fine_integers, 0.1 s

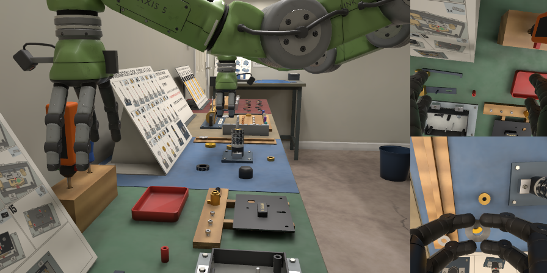R 521 -227 102, 1 -1 -100, -47 88 -1, 4, tips 19 -11 130, 18 9 130, -18 9 130, -18 -11 130. L 344 435 178, 0 0 -100, 54 -84 0, 126, tips 18 74 147, 18 -74 147, -18 -74 147, -18 74 147. Base. Camera -80 744 306, 56 -80 -23, -82 -58 -1
52096,-22697,10155,-7546,30388,-150,418,1880,-1098,12998,1842,921,13019,-1842,918,13042,-1842,-1074,13043,34420,43541,17766,30127,8903,-41,12610,1842,7400,14657,1842,-7408,14653,-1842,-7408,14653,-1842,7408,14654,0,0,0

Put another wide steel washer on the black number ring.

48749,-19505,12470,-7598,30512,-39,0,1877,-959,12945,1842,586,12847,-1842,609,12878,-1842,-616,12825,34443,43536,17773,30126,8901,-25,12610,1842,7401,14657,1842,-7409,14653,-1842,-7409,14653,-1842,7409,14653,-1,-16,-2
